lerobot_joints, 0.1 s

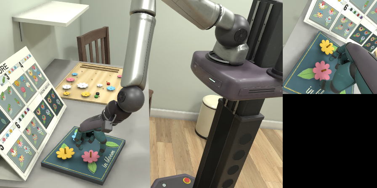R joints 4 67 32 98 71 -52 -43, 566 109 879, 0 2 -100, 83 -56 -2, 35, tips 15 13 124, 15 81 125, 7 43 74, -10 41 66, -21 39 59. Torso joints 830. Base. Camera 660 720 1429, -33 -82 -48, -94 31 11
{"j1.pos": 4.1, "j2.pos": 67.4, "j3.pos": 31.9, "j4.pos": 98.2, "j5.pos": 70.6, "j6.pos": -51.6, "j7.pos": -42.8, "grip.pos": 36, "thumb_x.pos": 14.9, "thumb_y.pos": 12.5, "thumb_z.pos": 124.2, "index_x.pos": 15.1, "index_y.pos": 81.4, "index_z.pos": 125.1, "middle_x.pos": 6.5, "middle_y.pos": 43.2, "middle_z.pos": 73.9, "ring_x.pos": -9.9, "ring_y.pos": 40.6, "ring_z.pos": 65.7, "little_x.pos": -21.5, "little_y.pos": 38.7, "little_z.pos": 59.3, "t1.pos": 829.9, "forward.pos": 0.0, "left.pos": 0.0, "turn_left.pos": 0.0}

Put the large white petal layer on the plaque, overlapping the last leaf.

{"j1.pos": 9.8, "j2.pos": 62.4, "j3.pos": 32.0, "j4.pos": 102.9, "j5.pos": 70.3, "j6.pos": -49.5, "j7.pos": -44.3, "grip.pos": 36, "thumb_x.pos": 14.7, "thumb_y.pos": 12.7, "thumb_z.pos": 124.2, "index_x.pos": 15.1, "index_y.pos": 81.6, "index_z.pos": 125.1, "middle_x.pos": 6.6, "middle_y.pos": 43.2, "middle_z.pos": 74.0, "ring_x.pos": -9.9, "ring_y.pos": 40.6, "ring_z.pos": 65.9, "little_x.pos": -21.2, "little_y.pos": 38.5, "little_z.pos": 59.2, "t1.pos": 829.3, "forward.pos": -0.1, "left.pos": -0.1, "turn_left.pos": 0.0}
